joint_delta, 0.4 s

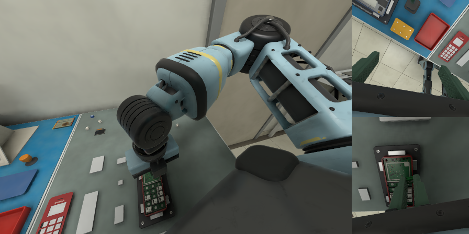R joints 145 28 -105 130 102 -75 105, 359 -86 57, 0 0 -100, -13 -99 0, 13. L joints 144 70 -79 114 -70 114 -131, 417 364 213, 0 0 -100, 0 -100 0, 110. Torso joints 301. Base. Head -35 43. Camera 214 -47 405, 60 -42 -68, -57 -82 0

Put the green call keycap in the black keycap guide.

R500431495473505525639497 L500500500500500499500500 B500500500
